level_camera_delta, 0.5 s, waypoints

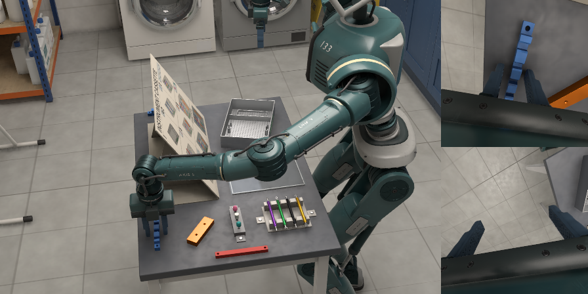R 94 967 1908, 0 100 0, -11 0 -99, 110. L -231 1135 1140, 0 100 0, 100 0 10, 36. Base. Camera 1968, -3 60 80, 100 5 0

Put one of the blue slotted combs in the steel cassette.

L500500500500500500464 B500500500
